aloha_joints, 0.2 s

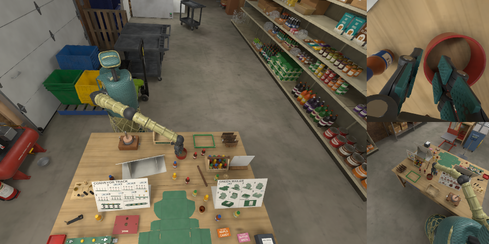R joints 106 -18 36 47 -33 -65 26, 892 243 107, 0 0 -100, -29 96 0, 28. Torso joints 703. Base. Camera 1564 -231 1518, -53 40 -75, 55 84 6
[1.846, -0.307, 0.624, 0.816, -0.579, -1.134, 0.451, 0.25, 0.703, 0.000, 0.000, 0.000]

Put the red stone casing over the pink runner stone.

[1.808, -0.306, 0.623, 0.809, -0.607, -1.109, 0.459, 0.25, 0.704, 0.000, 0.000, 0.000]
